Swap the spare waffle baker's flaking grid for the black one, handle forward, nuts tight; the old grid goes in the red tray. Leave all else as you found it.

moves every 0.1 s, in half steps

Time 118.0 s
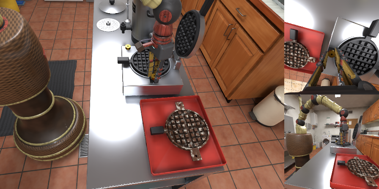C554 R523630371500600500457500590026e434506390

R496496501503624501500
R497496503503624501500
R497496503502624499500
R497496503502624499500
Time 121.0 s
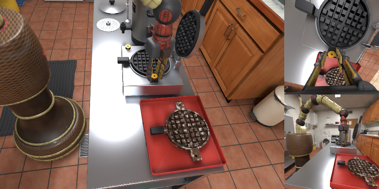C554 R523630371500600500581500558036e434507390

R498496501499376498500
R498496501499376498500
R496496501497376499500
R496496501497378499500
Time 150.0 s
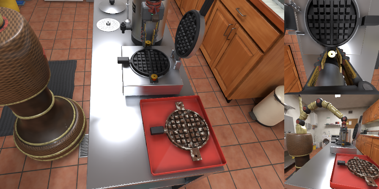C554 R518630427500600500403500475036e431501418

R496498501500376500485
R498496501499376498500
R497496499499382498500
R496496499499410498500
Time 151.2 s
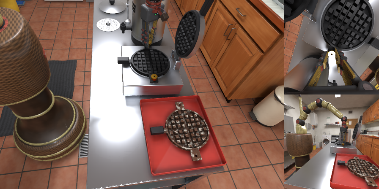C554 R518630427500600500414500449026e431501418

R497498503503624501500
R497498503503624501500
R497498503503624501500
R497498503500624500500
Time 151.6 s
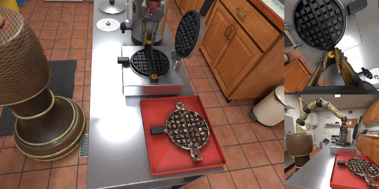C554 R518630427500600500407500536026e431501418

R497498503501624502500
R499498503503624501500
R499498503502624499500
R499498503502624499500
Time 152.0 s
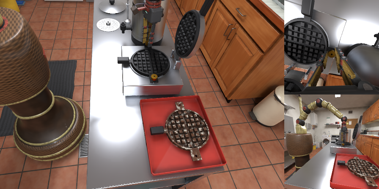C554 R518630427500600499470501595026e431501418

R499498503502624499510
R499498503502624499500
R499498503502616499500
R499498503502582499500
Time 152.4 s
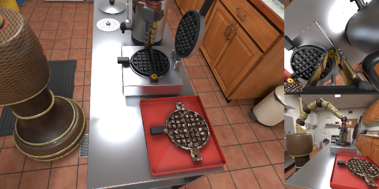C554 R518630427500600499554501584029e431501418

R498496501502542499500
R497494499500514500500
R497494499500504500500
hold
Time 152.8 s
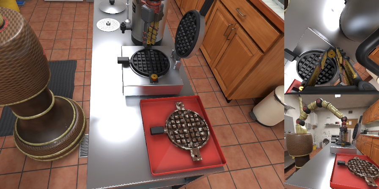C554 R518630427500600500569500572036e431501418

hold
R498496501499450498500
R496496501499400498500
R496496501499378498500
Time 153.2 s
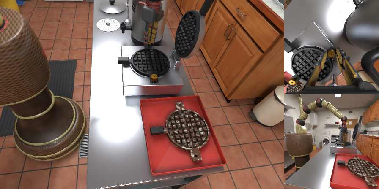C554 R518630427500600500541500591036e431501418

R498496501500376500500
R498496501500376500500
R498496501499376498500
R497496499499376498500
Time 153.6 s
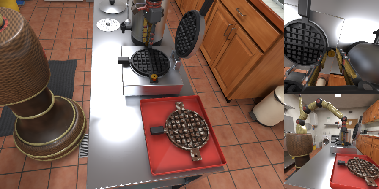C554 R518630427500600500454500589036e431501418

R497496499499376498500
R498496501499376498500
R496496501497376499500
R496496501497376499500
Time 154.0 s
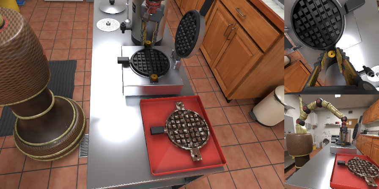C554 R518630427500600500402500519036e431501418

R496498501499376498500
R498496501500376500500
R498496501500376500485
R498496501499376498500
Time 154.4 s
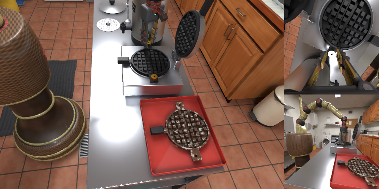C554 R518630427499600500424500435036e431501418

R496498501499382498500
R496496501499412498500
R498496501500446500500
R498496501500482500500
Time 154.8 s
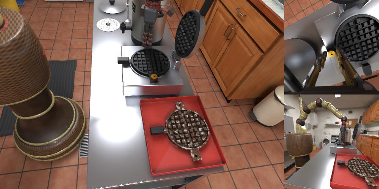C554 R518630427500600500479500402036e431501418

R498496501500514500500
R496496499500560500500
R496496499500600500500
R496496501500620500500
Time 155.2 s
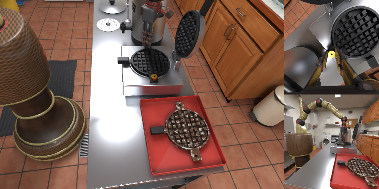C554 R518630427500600500445500417027e431501418

R496496501500622500500
R496496501503624501500
R496496501503624501500
R496496501501624502500
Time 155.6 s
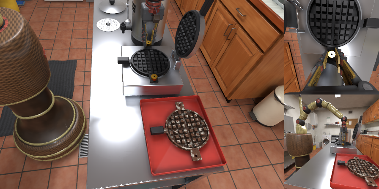C554 R518630427500600500400500491026e431501418

R496496501501624502500
R497496503501624502500
R497496503503624501500
R497496503503624501500
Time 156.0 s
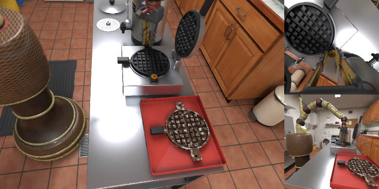C554 R518630427500600500431500572026e431501418

R499496503503624501500
R499496503503624501500
R499496503502624499510
R499496503502624499500
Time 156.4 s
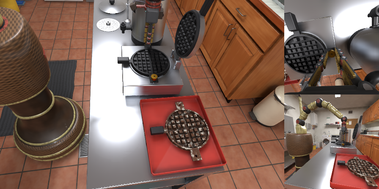C554 R518630427500600499514501599026e431501418

R499496503502618499500
R499496503502582499500
Re515504502
R498496501502466499500
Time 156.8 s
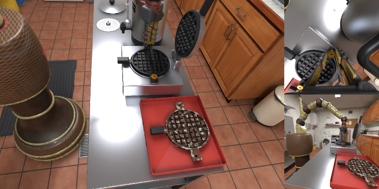C554 R518630427500600500566500575034e431501418

R496496499500408500500
R497494499499382498500
R498494501499376498500
R498496501499376498500
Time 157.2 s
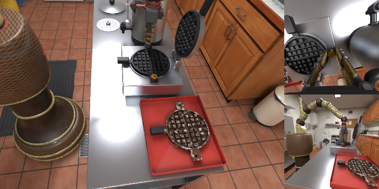C554 R518630427500600500509500600036e431500418

R498496501499376498500
R498496501497376499500
R498496501497376499500
R496498501500376500500
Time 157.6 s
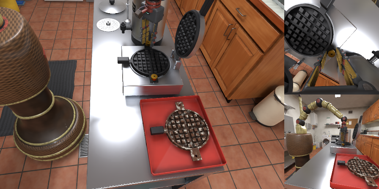C554 R518630427500600500420500560036e431500418

R496496501500376500500
R498496501499376498500
R498496501499376498500
R497496499499376498500
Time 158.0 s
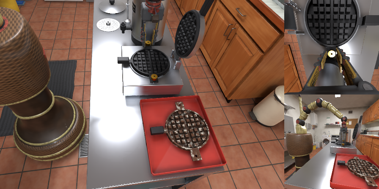C554 R518630427500600500403500474036e431501418

R497496499499378498485
R498496501499378498500
R496496501497382499500
R496496501497410499500
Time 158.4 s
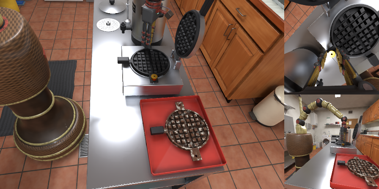C554 R518630427500600500458500409036e431501418

R496496501500444500500
R498496501500474500500
R498498501500492500500
hold
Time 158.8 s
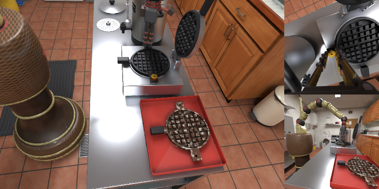C554 R518630427500600500483500401027e431501418

hold
hold
hold
R498498501500550500500
R498498501500600500500
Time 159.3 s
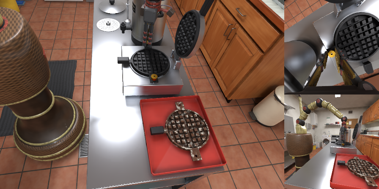C554 R518630427500600500461500408026e431501418

R498498501502622499500
R498498501502624499500
R498498501503624501500
R498498501503624501500
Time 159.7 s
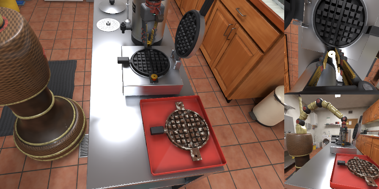C554 R518630427500600500404500473026e431501418

R498498501500624500500
R496498501500624500500
R496498501501624502500
R496498501503624501500
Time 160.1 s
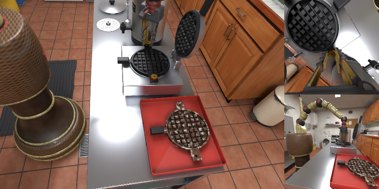C554 R518630427500600500419500559026e431501418

R496498501502624499500
R496498501502624499500
R496498501503624501500
R497498503503624501510
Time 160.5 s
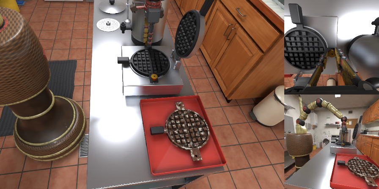C554 R518630427500600500485500599026e431501418

R497496503503624501500
R497496503503618501500
R499496503502588499500
R498496501500546500500
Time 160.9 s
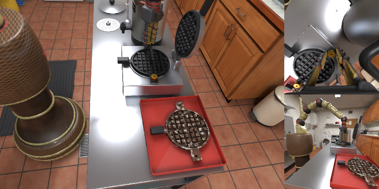C554 R518630427500600500563500578036e431501418

R497496499500476500500
R498496501500414500500
R498496501499382498500
R496496501499376498500
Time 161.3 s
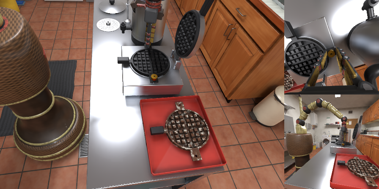C554 R518630427500600500519500598036e431501418

R496496499499376498500
R497496499500376500500
R498496501498376501500
R498498501499376498500
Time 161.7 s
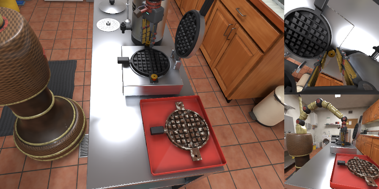C554 R518630427500600500427500568036e431501418

R496498501499376498500
R496496499499376498500
R498494501499376498500
R498496501499378498500
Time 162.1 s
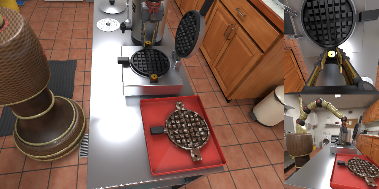C554 R518630427500600501401500485036e431501418

R498498501497378499500
R498498501497376499485
R496496501500376500500
R496496501500382500500
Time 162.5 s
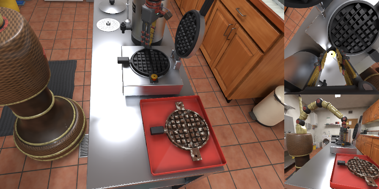C554 R518630427500600500440500420036e431501418

R498496501499410498500
R498496501499446498500
R496496501500482500500
R496496501500514500500
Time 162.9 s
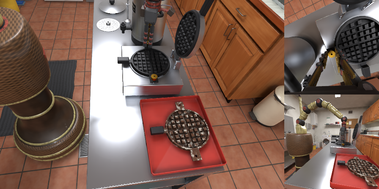C554 R518630427500600500481500402027e431501418

R496496501500560500500
R496496501500600500500
R496496501503620501500
R496496501503624501500
